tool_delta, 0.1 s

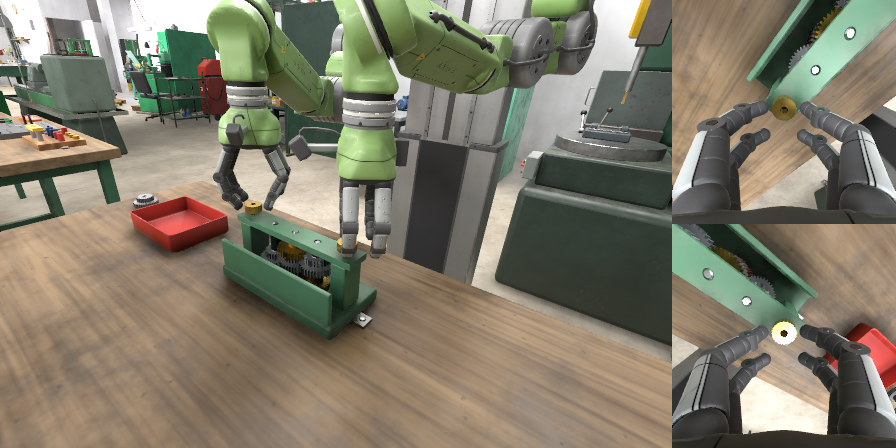R -131 211 529, 0 100 0, -100 0 0, 34, tips 19 -25 147, 18 26 147, -18 25 146, -18 -24 146. L 39 211 391, 0 100 0, -3 0 100, 34, tips 18 25 147, 18 -25 146, -18 -24 146, -18 24 146. Base. Camera 1176, 1 44 90, 100 -3 0

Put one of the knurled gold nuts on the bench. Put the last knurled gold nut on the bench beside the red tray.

R501501500500500498485t500506500i500489500m500490500r500510500 L500501500500500498482t500489500i500511500m500510500r500490500
